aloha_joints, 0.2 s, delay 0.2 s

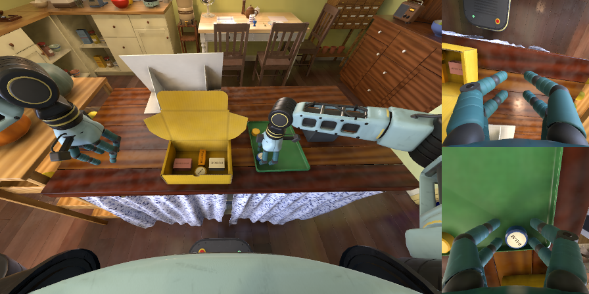R joints 92 48 -106 107 87 -76 -118, 449 -182 923, -1 -1 -100, -100 5 1, 46, tips 19 -31 131, 19 31 131, -19 31 131, -19 -31 131. L joints 67 84 -52 127 96 -104 -38, 364 330 1067, 0 2 -100, -16 99 2, 25, tips 19 21 131, 19 -21 131, -19 -21 131, -19 21 131. Torso joints 733. Base. Head -1 54. Camera 127 0 1424, 59 -1 -81, -1 -100 0
[1.165, 1.457, -0.913, 2.211, 1.671, -1.815, -0.658, 0.23, 0.019, 0.021, 0.131, 0.019, -0.021, 0.131, -0.019, -0.021, 0.131, -0.019, 0.021, 0.131, 1.609, 0.830, -1.854, 1.870, 1.519, -1.332, -2.052, 0.41, 0.019, -0.031, 0.131, 0.019, 0.031, 0.131, -0.019, 0.031, 0.131, -0.019, -0.031, 0.131, 0.733, 0.000, 0.000, 0.000, -0.009, 0.936]

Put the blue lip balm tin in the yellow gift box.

[1.161, 1.459, -0.916, 2.213, 1.668, -1.810, -0.658, 0.23, 0.019, 0.021, 0.131, 0.019, -0.021, 0.131, -0.019, -0.021, 0.131, -0.019, 0.021, 0.131, 1.609, 0.832, -1.868, 1.871, 1.511, -1.315, -2.051, 0.33, 0.019, -0.027, 0.131, 0.019, 0.026, 0.131, -0.019, 0.026, 0.131, -0.019, -0.027, 0.131, 0.735, 0.000, 0.000, 0.000, -0.007, 0.936]
